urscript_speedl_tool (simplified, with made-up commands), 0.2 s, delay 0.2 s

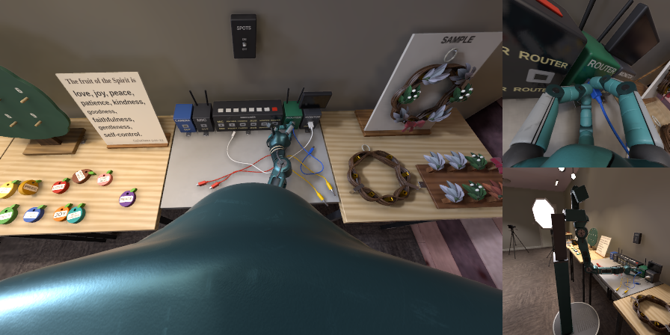R 175 637 523, 49 12 86, 87 -8 -49, 4, tips 0 3 145, 13 8 151, -12 7 151. Base. Head 1 64. Camera 687, 0 90 43, 100 0 0

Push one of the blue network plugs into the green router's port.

speedl(in_tool([0.008, -0.003, -0.005, 0.00, 0.00, 0.00]), a=5)
rq_move(240)
set_thumb([0.000, -0.033, 0.011])
set_index([0.022, 0.013, 0.002])
set_middle([-0.023, 0.016, 0.001])
set_base([-0.002, 0.000, 0.00])
set_head([0.00, 0.00])
